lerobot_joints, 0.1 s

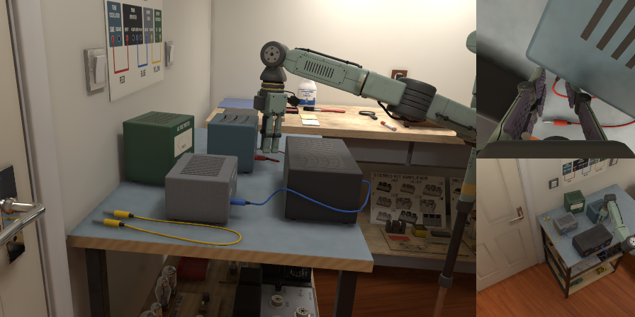R joints -15 107 87 51 -96 -103 -44, 878 -108 80, 6 8 -99, 13 -99 -8, 28. Torso joints 608. Base. Camera 1240 902 386, -25 -92 -31, -97 25 4
{"j1.pos": -15.5, "j2.pos": 107.3, "j3.pos": 87.0, "j4.pos": 51.3, "j5.pos": -95.9, "j6.pos": -103.3, "j7.pos": -43.9, "grip.pos": 23, "t1.pos": 608.5, "forward.pos": 0.0, "left.pos": 0.0, "turn_left.pos": 0.0}

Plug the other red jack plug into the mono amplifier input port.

{"j1.pos": -16.4, "j2.pos": 107.2, "j3.pos": 86.0, "j4.pos": 54.2, "j5.pos": -96.4, "j6.pos": -104.3, "j7.pos": -59.1, "grip.pos": 23, "t1.pos": 608.5, "forward.pos": 0.0, "left.pos": 0.0, "turn_left.pos": 0.0}
